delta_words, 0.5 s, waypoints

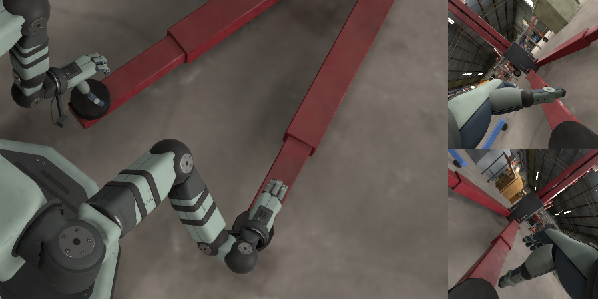R 230 1668 433, 23 88 41, 41 -47 78, 78, tips 15 -5 105, 18 86 105, 4 85 105, -11 84 102. L -168 1646 721, 35 90 27, -69 45 -57, 38, tips 73 -8 86, 18 -60 105, 3 -58 104, -11 -56 101. Camera 1876, 8 95 31, 100 -8 0

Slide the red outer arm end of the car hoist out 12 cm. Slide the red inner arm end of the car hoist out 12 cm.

R left 9 up 34 near 17 tipaway 0 open 3t497495498i500503499m500505500r500505500 L left 30 up 29 near 23 tipaway 0 open 42t441519517i500471500m501468502r500468501
